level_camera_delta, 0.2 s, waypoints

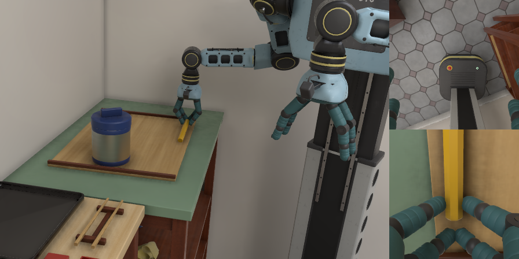R 13 539 1483, 0 100 0, -99 0 13, 13, tips 19 -14 131, 19 15 131, -19 8 131, -19 -5 131. L 242 303 765, 0 100 0, -81 0 58, 112, tips 19 66 131, 19 -66 131, -19 -66 131, -19 66 131. Base. Camera 1435, 3 36 93, 100 -7 0

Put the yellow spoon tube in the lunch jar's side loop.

R499445490500502499487t500504499i500494498m500497499r500503499 L501500500500500500500 B500500500
